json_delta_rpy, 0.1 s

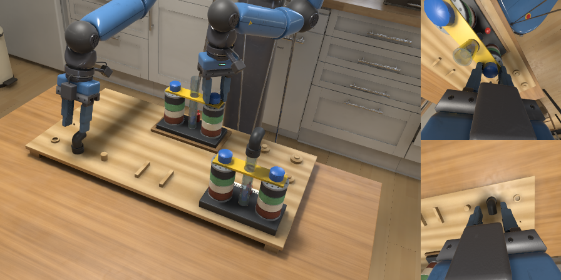R 644 -228 118, 26 -1 -97, -1 -100 0, 43. L 422 59 177, 0 0 -100, -68 73 0, 39. Base. Camera 1306 383 741, -75 -27 -60, -40 91 8

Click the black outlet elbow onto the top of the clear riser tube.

{"left": {"rotation": {"roll": 0.0, "pitch": 0.0, "yaw": 11.8}}}
